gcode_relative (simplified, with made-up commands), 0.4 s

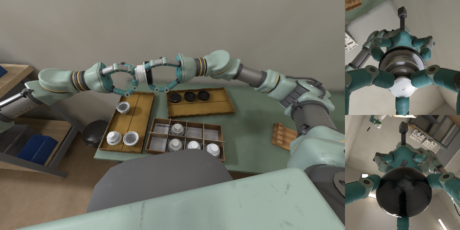R 462 -10 330, 1 100 0, -100 1 0, 68, tips 0 -40 146, 37 22 146, -37 22 146. L 461 35 329, 0 -100 0, 100 0 0, 23, tips 0 19 131, 16 -10 130, -17 -10 130. Base. Camera 98 -14 592, 57 -11 -81, -19 -98 0

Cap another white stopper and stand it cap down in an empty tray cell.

T1 G91 G1 X-0.3 Y6.8 Z0.1 A0.0 B0.0 C0.0 S53.2
T1 M100 (thumb) 0.0 0.2 -1.0
T1 M100 (index) 1.9 -1.8 1.6
T1 M100 (middle) -1.9 -1.7 1.7
T2 G91 G1 X-0.3 Y-7.5 Z0.8 A0.1 B0.0 C-0.1 S7.5
T2 M100 (thumb) 0.0 -4.4 -3.2
T2 M100 (index) -5.5 3.3 -7.0
T2 M100 (middle) 4.6 2.7 -4.6
